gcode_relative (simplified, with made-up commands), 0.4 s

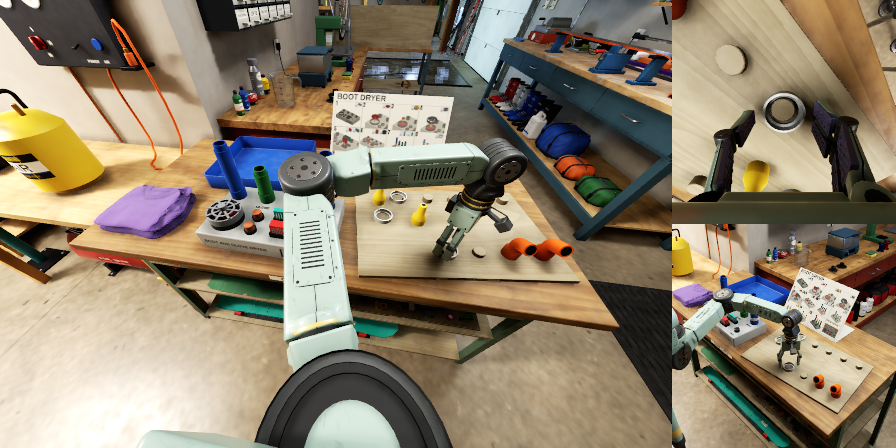R 658 -231 48, 0 0 -100, -80 60 0, 73. Base. Camera 235 13 518, 69 11 -72, 16 -99 0

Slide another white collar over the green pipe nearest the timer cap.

G91 G1 X-0.1 Y-0.2 Z-13.9
